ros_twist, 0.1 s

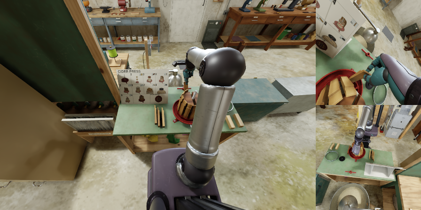R 607 -79 241, -33 -15 -93, 94 -2 -33, 0, tips 15 36 124, 16 56 125, 6 45 63, -10 43 56, -22 42 51. Base. Camera 17 152 773, 59 -2 -81, -3 -100 0

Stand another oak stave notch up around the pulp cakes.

twist: {linear: {x: -0.087, y: -0.048, z: 0.001}, angular: {x: 0.23, y: -0.43, z: -0.04}}
gripper: {position: 0.000}
thumb: {thumb_x: 0.000, thumb_y: 0.000, thumb_z: 0.000}
index: {index_x: 0.000, index_y: 0.000, index_z: 0.000}
middle: {middle_x: 0.000, middle_y: 0.000, middle_z: 0.000}
ring: {ring_x: 0.000, ring_y: 0.000, ring_z: 0.000}
little: {little_x: 0.000, little_y: 0.000, little_z: 0.000}
cmd_vel: {linear: {x: 0.000, y: 0.000}, angular: {z: 0.00}}
